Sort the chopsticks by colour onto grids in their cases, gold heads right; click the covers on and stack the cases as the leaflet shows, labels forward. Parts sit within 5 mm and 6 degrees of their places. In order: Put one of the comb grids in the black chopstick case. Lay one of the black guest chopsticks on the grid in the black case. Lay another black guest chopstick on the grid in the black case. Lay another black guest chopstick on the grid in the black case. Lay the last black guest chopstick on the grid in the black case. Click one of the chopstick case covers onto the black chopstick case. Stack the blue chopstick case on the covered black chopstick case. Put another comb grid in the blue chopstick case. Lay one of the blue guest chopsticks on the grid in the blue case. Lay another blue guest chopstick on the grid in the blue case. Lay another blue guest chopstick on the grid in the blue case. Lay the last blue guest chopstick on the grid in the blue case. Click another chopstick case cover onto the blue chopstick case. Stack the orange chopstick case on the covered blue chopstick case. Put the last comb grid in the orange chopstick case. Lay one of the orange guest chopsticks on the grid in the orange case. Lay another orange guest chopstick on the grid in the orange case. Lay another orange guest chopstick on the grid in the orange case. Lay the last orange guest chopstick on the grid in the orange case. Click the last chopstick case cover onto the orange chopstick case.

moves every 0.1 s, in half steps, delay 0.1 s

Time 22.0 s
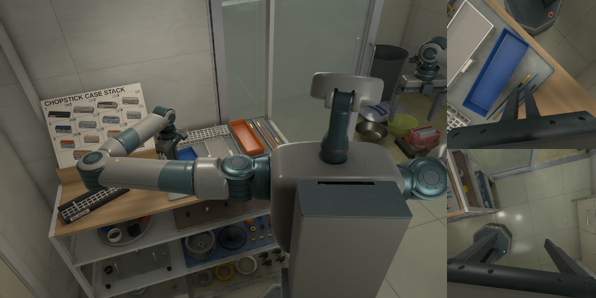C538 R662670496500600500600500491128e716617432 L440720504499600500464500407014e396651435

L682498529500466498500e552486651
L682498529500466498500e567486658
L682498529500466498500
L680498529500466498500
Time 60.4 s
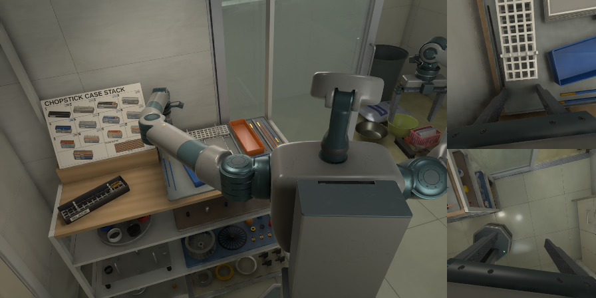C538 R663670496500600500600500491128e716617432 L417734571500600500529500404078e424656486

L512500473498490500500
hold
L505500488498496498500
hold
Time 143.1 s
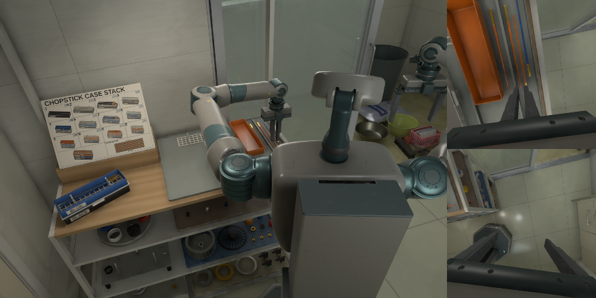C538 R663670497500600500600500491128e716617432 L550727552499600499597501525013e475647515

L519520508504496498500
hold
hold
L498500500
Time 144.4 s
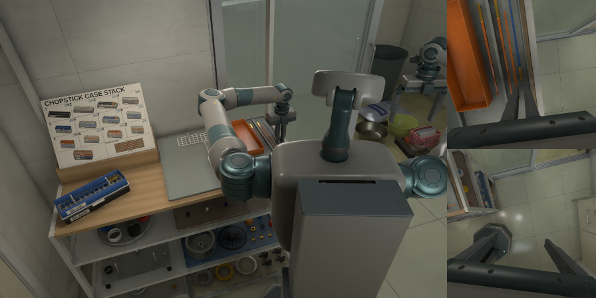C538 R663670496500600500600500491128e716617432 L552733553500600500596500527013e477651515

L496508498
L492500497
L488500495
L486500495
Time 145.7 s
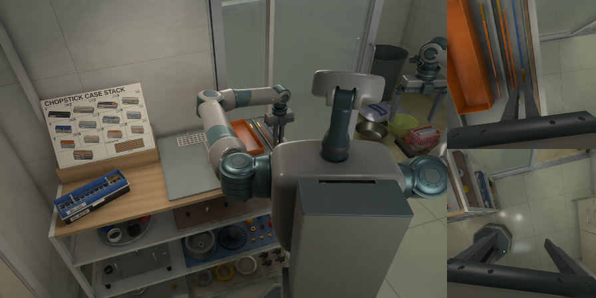C538 R663670496500600500600500491128e716617432 L550731555500600500596500527013e476650515

L482464597
L478478617
L478496619
L479508605502498500500
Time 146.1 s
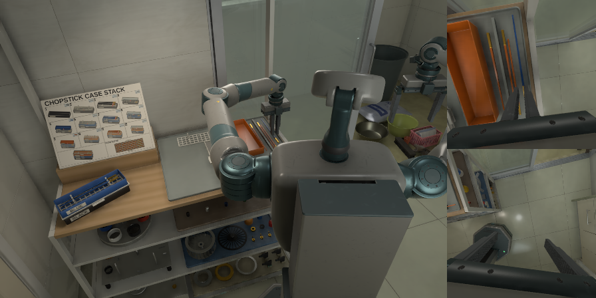C538 R663670496500600500600500491128e716617432 L547727573500600499596500527013e484649517

L484514573
L488516543
L494510522
hold
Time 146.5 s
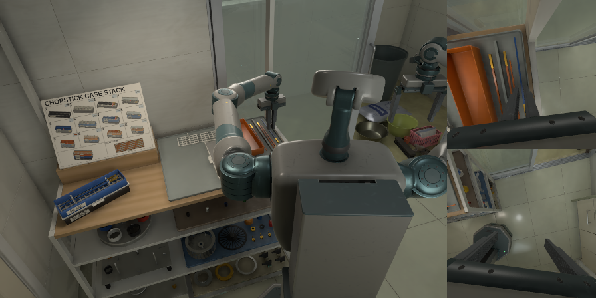C538 R663670496500600500600500491128e716617432 L545729583500600499596500527013e491652517

L498500502
hold
hold
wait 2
L496498498
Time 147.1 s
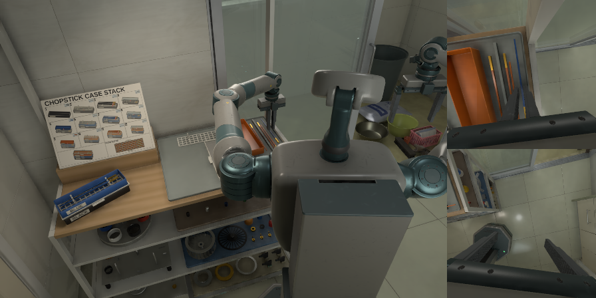C538 R663670496500600500600500491128e716617432 L545730583500600500596500527013e491652517

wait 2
L496502496
L498508496
L498520496
L498528498
L498526498
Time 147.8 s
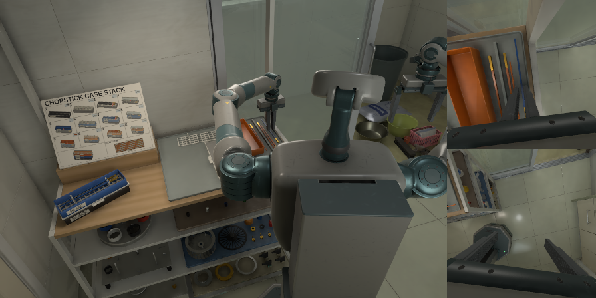C538 R663670496500600500600500491128e716617432 L545732583500600500596500527013e491654517

L498520498
L498510498500502498500
hold
hold
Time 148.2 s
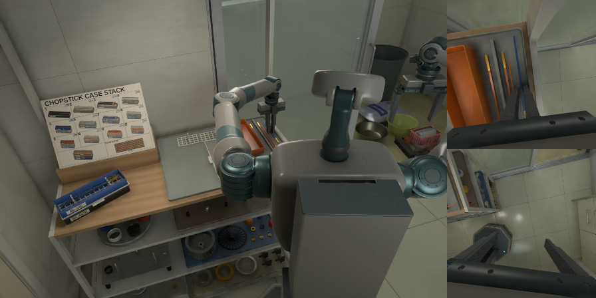C538 R663670496500600500600500491128e716617432 L545735583500600500596500527013e491655517

L498498498500500500487
hold
hold
hold
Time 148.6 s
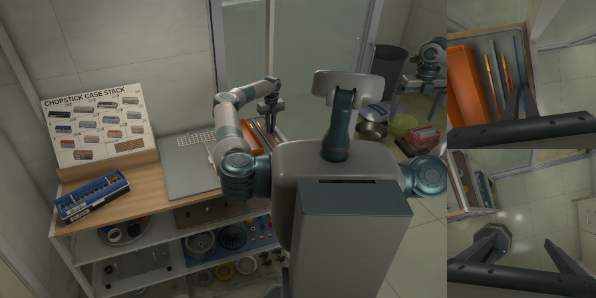C538 R663670496500600500600500491128e716617432 L545735583500600500596500527013e491655517

hold
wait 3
L496490498
L496478498
L496448496
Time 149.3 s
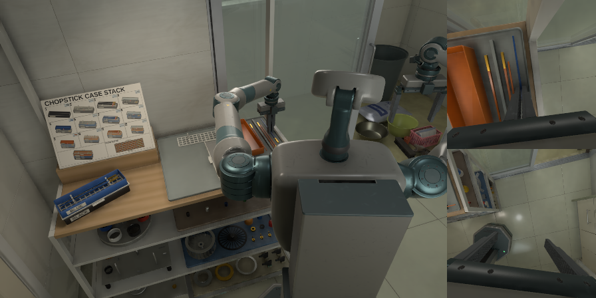C538 R663670496500600500600500491128e716617432 L545735583500600500596500527005e491655517

L495418494500498500500
L481388486500494500500
L458372476500488500500
L423380458498478500500
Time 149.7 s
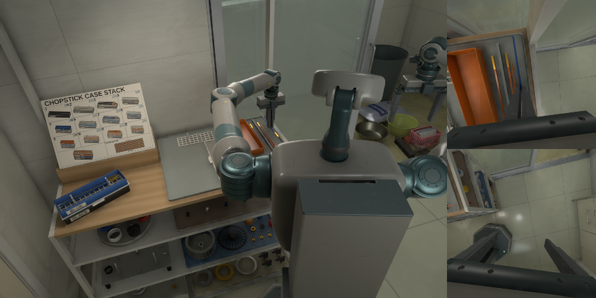C538 R663670496500600500600500491128e716617432 L542719582500600501596500530005e486646517

L392400441498468500500
L366436427498462500500
L350466419498458500500e344474445
L344488415498456500500
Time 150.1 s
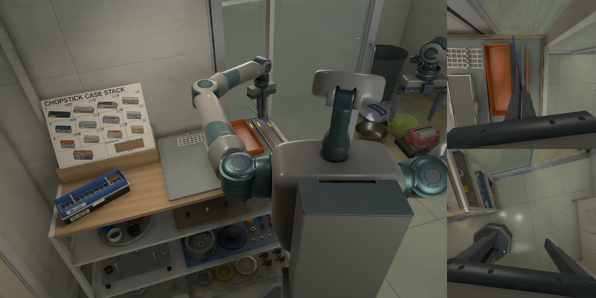C538 R663670496500600500600500491128e716617432 L526706573500600501589500545005e462638510

L344496415496454500500
L345498413496454500500
L343500413498452500500
L343500413498454500500
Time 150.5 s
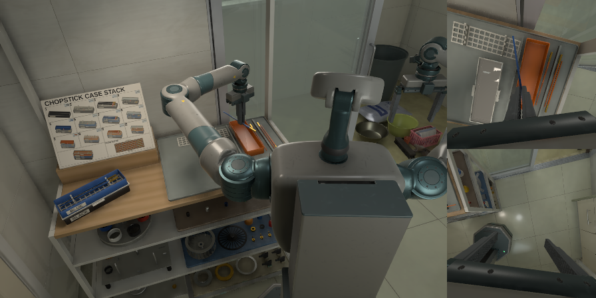C538 R663670496500600500600500491128e716617432 L501705559500600501575500566005e437637497

L342500415498454500500
L342500415498454500500e387512390
L342500415498454500500e395510383
L342500415498454500500
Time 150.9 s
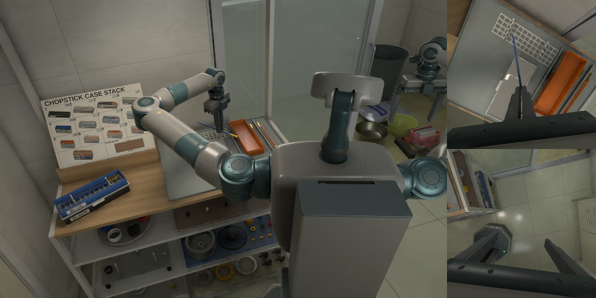C538 R663670496500600500600500491128e716617432 L475705545500600501555499584005e417639478

L344500415498454500500
L346500415498454500500
L346498415498454502500
L346498415498454502500
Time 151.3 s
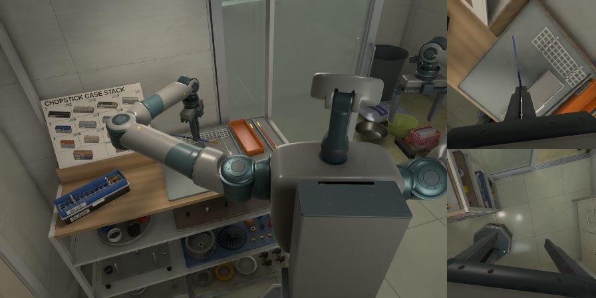C538 R662670496500600500600500491128e716617432 L449705532501600501531499595005e403643456

L346498415500454502500
L346500415500454502500
L346500415500454502500
L346498415498454502500
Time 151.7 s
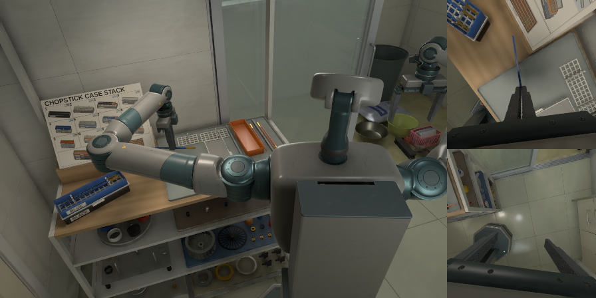C538 R662670496500600500600500491128e716617432 L424705518500600501505499600005e396648435

L346498415498454502500
L348498415500454500500
L348498415500454502500
Re502500502 L346498415500454502500e494524423
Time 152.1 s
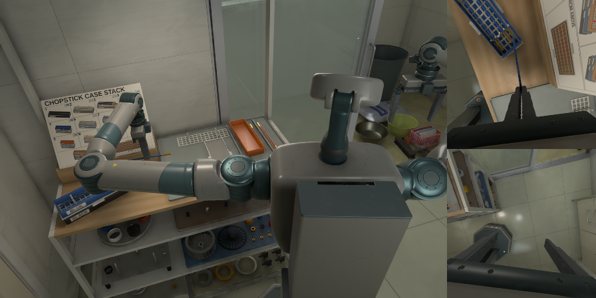C538 R662670496500600500600500491128e716617432 L399705504501600500478500598005e393652418

L346500415500456502500
L348506415500456502500
L352518418500456502500
L368534427500460502500
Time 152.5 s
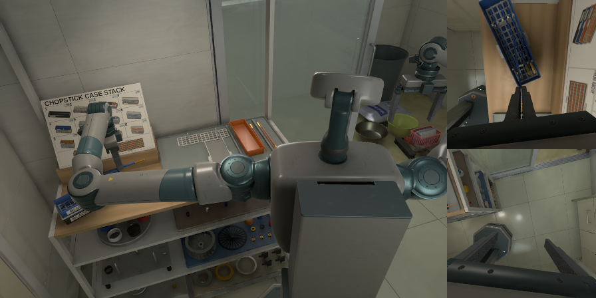C538 R662670496500600500600500491128e716617432 L373706490501600500454500589005e393655408

L387548437500466502500e502514476
L419548455500476504500e501512486
L452536474500486504500
L479518488
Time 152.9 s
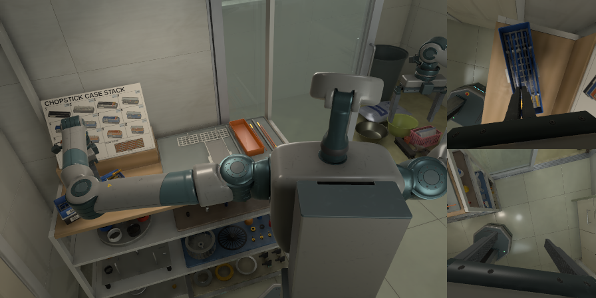C538 R662670496500600500600500491128e716617432 L355714479501600500438500578005e393657404

L492506495500498502500
hold
hold
hold
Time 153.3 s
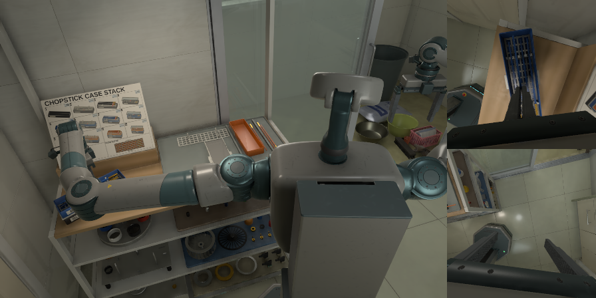C538 R662670496500600500600500491128e716617432 L353716479500600500437500578005e393657404

hold
hold
L504496498
L506496498
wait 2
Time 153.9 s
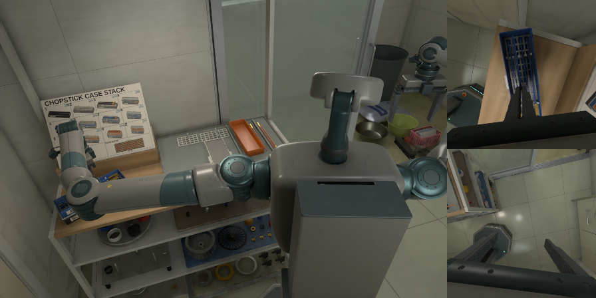C538 R662670496500600500600500491128e716617432 L354715479500600500437500578005e393657404

hold
L502502498
L502508498500498500500
L504520498
L502528498
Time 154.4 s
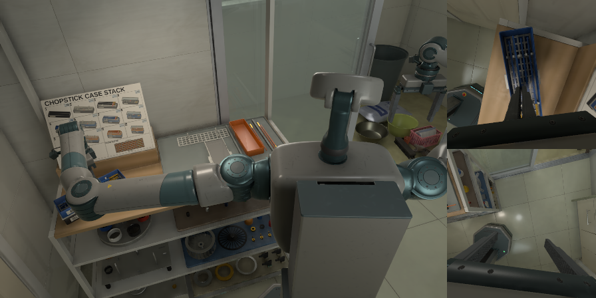C538 R662670496500600500600500491128e716617432 L354717479500600500437500577005e393657404

L502528498
L502520498500500500510
L502510498502500500509
hold
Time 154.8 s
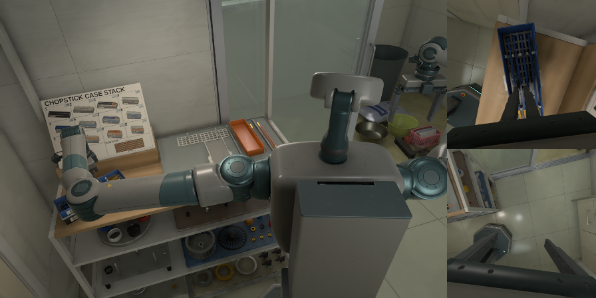C538 R662670496500600500600500491128e716617432 L354721479500600500436500577014e393657404

L502500498
L502498498500500500500
hold
hold
L500488498
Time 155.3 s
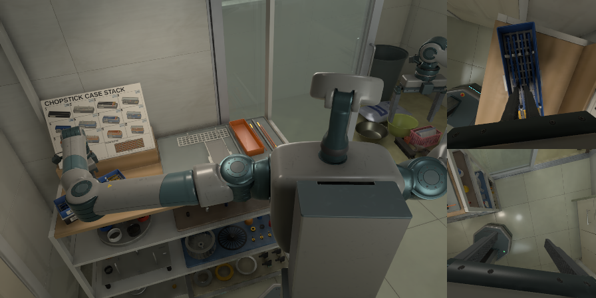C538 R662670496500600500600500491128e716617432 L354722479500600500436500577014e393657404

L502474498
L508454501500502500500
L517440507500508500500
L545446520500520500500
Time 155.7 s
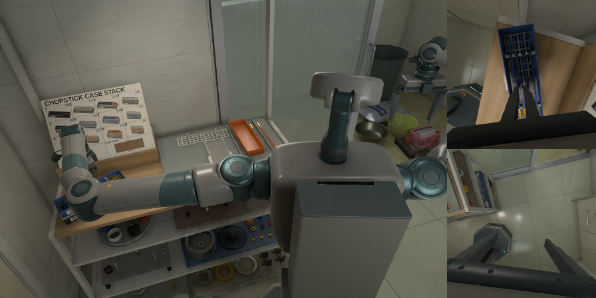C538 R662670496500600500600500491128e716617432 L355717479500600500437500578014e393657404

L575464536500534500500e499498516
Re498494500 L610482553500550500500e498500520
L635490565500560500500e500498528
L651494573500568500500
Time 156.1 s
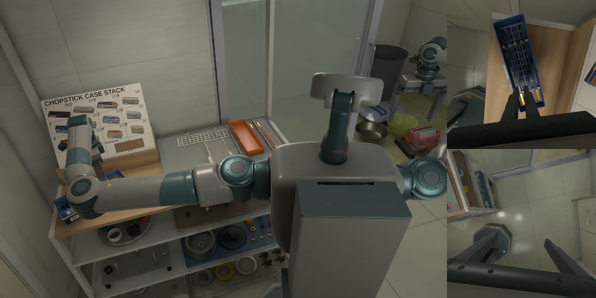C538 R662670496500600500600500491128e716617432 L367712486500600500454500589014e393656407

L658496575500570500540
L660498575500572498540
L662500576500572498540
L662498576500574498540
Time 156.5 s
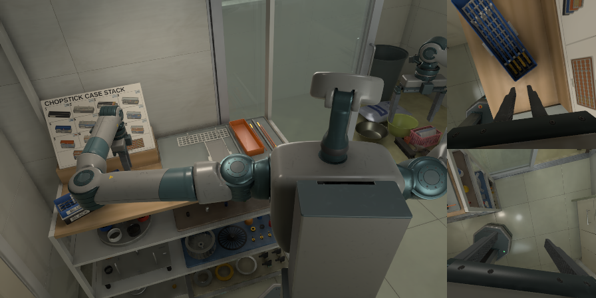C538 R662670496500600500600500491128e716617432 L393711499499600500492500600055e393653416

L662498576500574498540
L662498578500574498521
L662500578500572498500
L662498578500572498500
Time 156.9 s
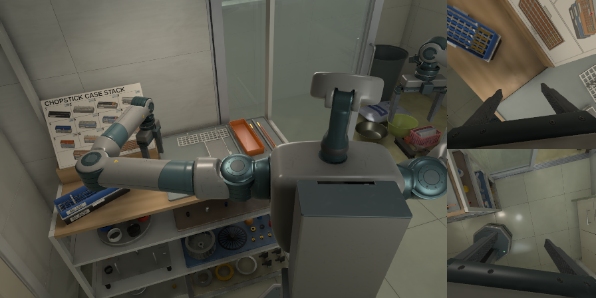C538 R662670496500600500600500491128e716617432 L419711512499600500534500594106e395649434

L660498575500572498500e543468630
L660500577500572498500e553466635
L658504575500572498500e561468633
L658520575500572498500
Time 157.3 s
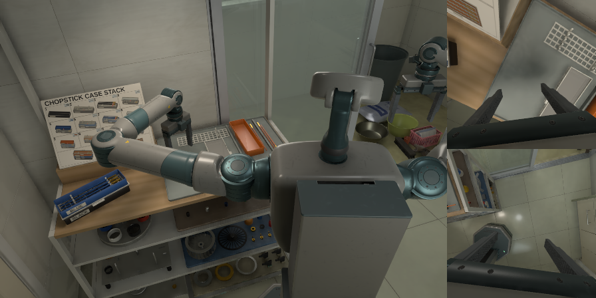C538 R662670496500600500600500491128e716617432 L445712526499600500569501572106e403643456

L655540573500570498500
L641562566500562498500
L620570556502552498500
L583560539502536498500
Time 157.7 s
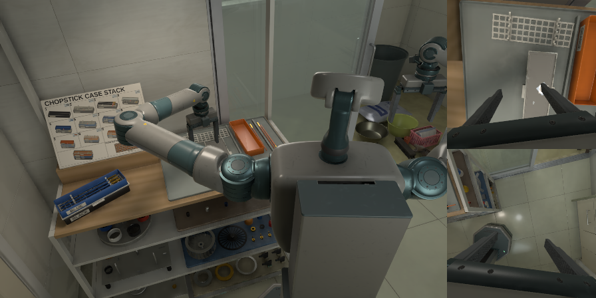C538 R663670496500600500600500491128e716617432 L470719538499600499592501540106e416644477

L548542522502522498500
L521522510
hold
hold
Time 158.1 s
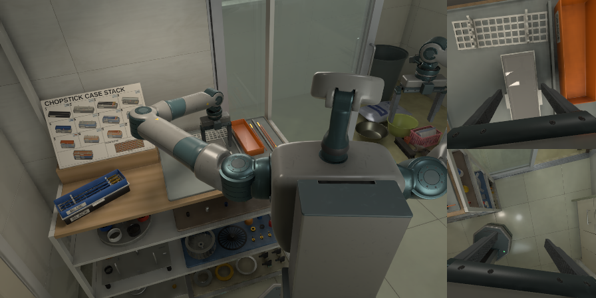C538 R663670496500600500600500491128e716617432 L478726543500600500596500528106e420646482

hold
L500498498
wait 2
L498498498
L496498498
hold
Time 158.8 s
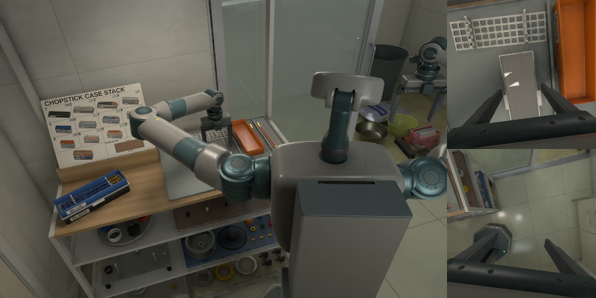C538 R663670496500600500600500491128e716617432 L479726543500600500596500528106e420646482

hold
hold
hold
L500504498500502500500
L500508498
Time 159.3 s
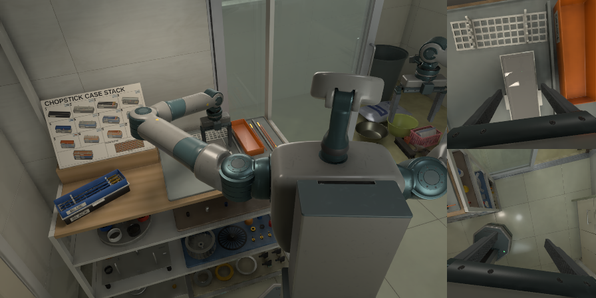C538 R663670496500600500600500491128e716617432 L478726543500600500596500528106e420646482

L500520498e504502504
L500528498
L498526498
L500520498
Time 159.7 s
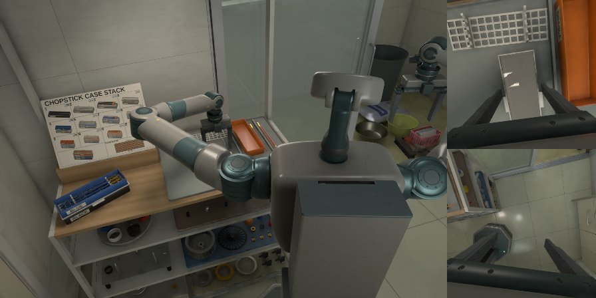C538 R663670496500600500600500491128e716617432 L478730543500600500596500527106e420647482

hold
hold
hold
L498498498502500500460
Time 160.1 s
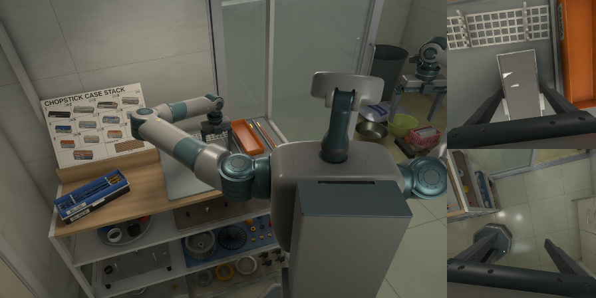C538 R663670496500600500600500491128e716617432 L478732543500600500596500527106e420647482

L498498498502500500460
L498498498500500500460
L500500498500500500490
L500500498500500500490
L500498498500500500490
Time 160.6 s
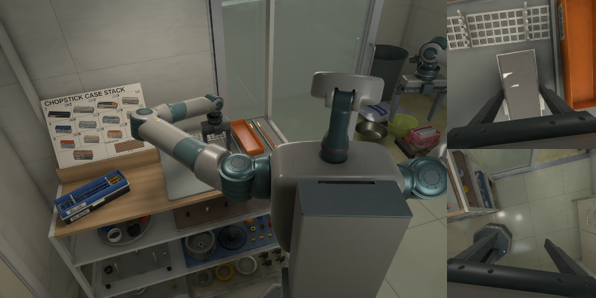C538 R663670496500600500600500491128e716617432 L478732543500600500596500527094e420647482

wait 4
L500492498
L496480496500502500500
L483450485500506500500
L462418469502512502500
L430386444502522502500
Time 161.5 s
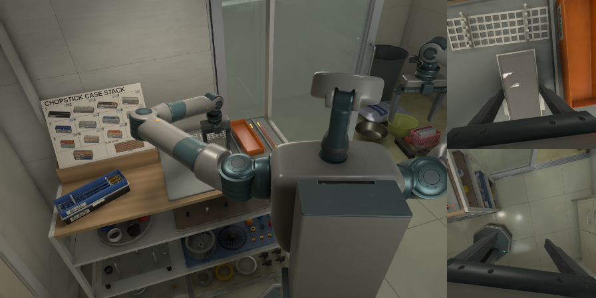C538 R663670497500600500600500491128e716617432 L477727541500600500597500525094e418645479

L398372423500530502500
L371382411498536502500
L353406406498540502500
L343442409498544504500
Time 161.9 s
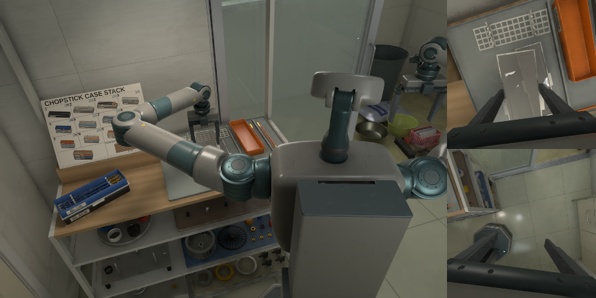C538 R663670496500600500600500491128e716617432 L460708530499600502600501508094e405642460

L339470412498544504500
L334488418498544504500
L332496422500544504500
L332498426500544504500
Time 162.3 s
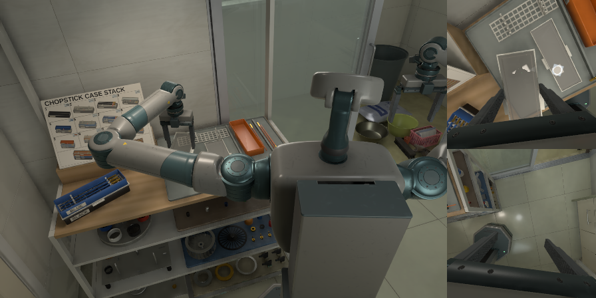C538 R662670496500600500600500491128e716617432 L434702516498600502599502483094e396647436

L329498428500544504500
L329498430500544504500e488530403
Re498502506 L327500432498544506500e491532415
L327500434500544506500e496532429
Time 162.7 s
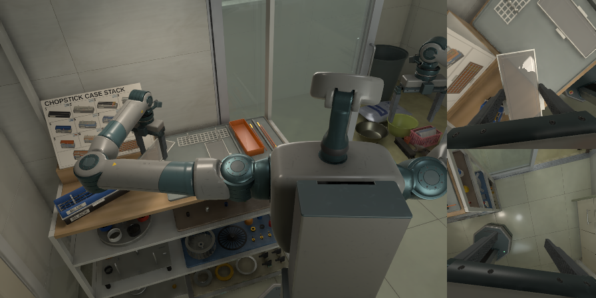C538 R662670496500600500600500491128e716617432 L406702504498600503591503458094e393652418

L329500434500544506500
L331506434500544506500
L333516432498544506500
L351534436498540506500
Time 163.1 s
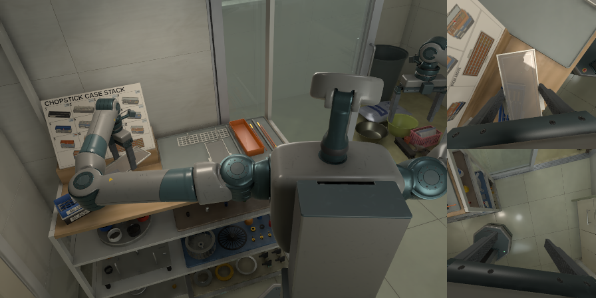C538 R662670496500600500600500491128e716617432 L378703493497600503577505437094e393656409

L374550443498532506500e502512472
L411548459500522506500
L444536473500514504500
L473518488
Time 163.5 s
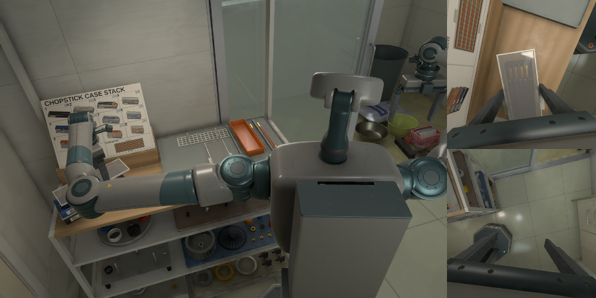C538 R662670496500600500600500491128e716617432 L358711485496600503565505424094e393657405

hold
L498500498
hold
hold
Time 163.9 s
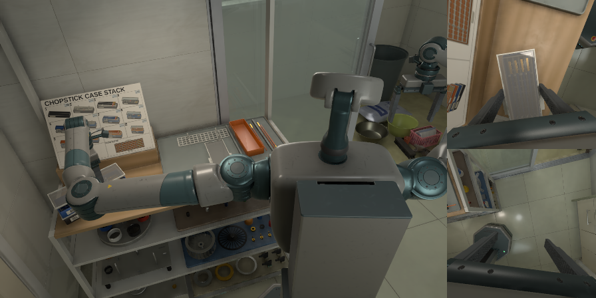C538 R662670496500600500600500491128e716617432 L356713484495600503563506423094e393657405

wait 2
L504496498
hold
L504496498
hold
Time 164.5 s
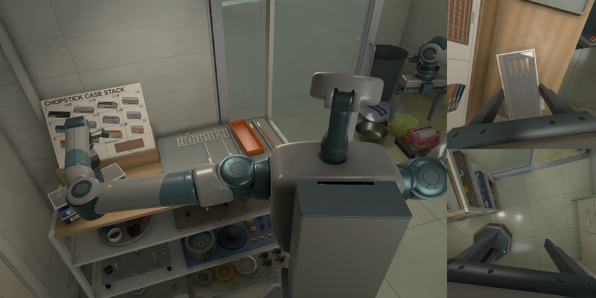C538 R662670496500600500600500491128e716617432 L356713484495600503563506423094e393657405

hold
L502502498
L502508498
L502514498
L502516498
L504512496
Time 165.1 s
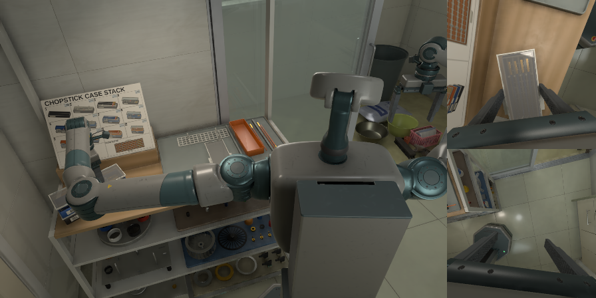C538 R662670496500600500600500491128e716617432 L356715484495600503563506423094e393657404

L504506496
L506500497
L506500497
L506500498498500498500
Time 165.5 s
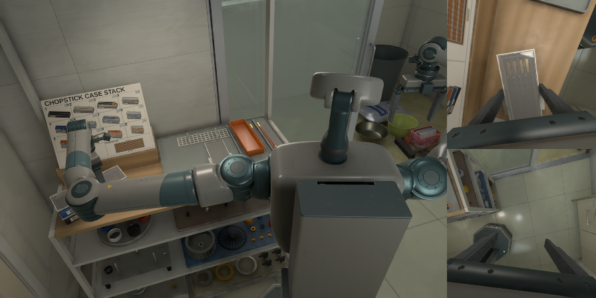C538 R662670496500600500600500491128e716617432 L357716484495600503563506423094e393658404

L504502498495500494500
L504504498493500491500
L504504498495500492500
L502504498
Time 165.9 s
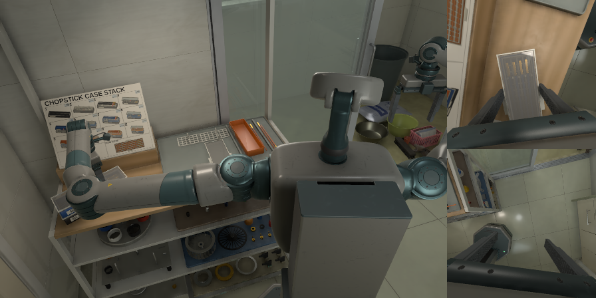C538 R662670496500600500600500491128e716617432 L357717484498600500563501422094e393657407

L502502498500500498500
hold
hold
hold
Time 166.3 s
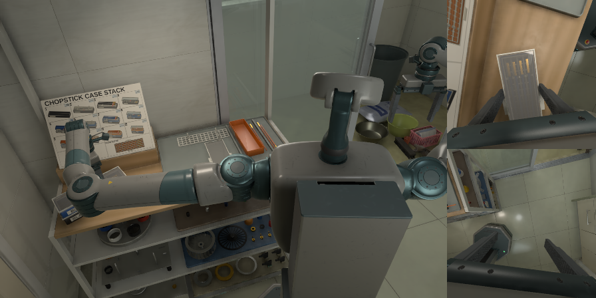C538 R662670496500600500600500491128e716617432 L357717484500600500563500422094e393656407

L500500498
L498502498
L498506498
L498510498
L498518498
L498524498
L498526498
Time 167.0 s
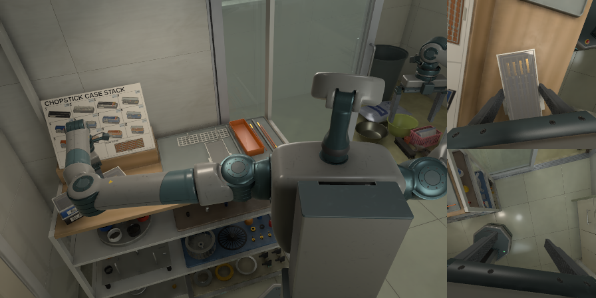C538 R663670496500600500600500491128e716617432 L357718484500600500563500422094e393656407

L498526498
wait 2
L496522498
L496518498
L496508498
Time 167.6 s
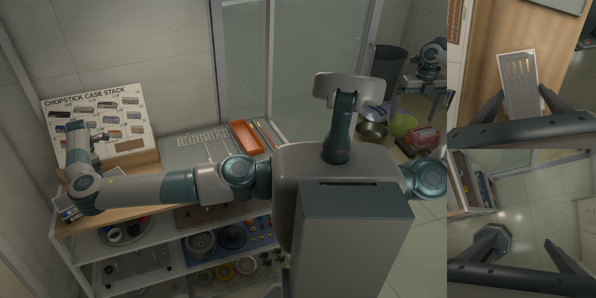C538 R663670496500600500600500491128e716617432 L357718484500600500563500422094e393656408

L498498498
L498494498
L500492498502500500500
hold
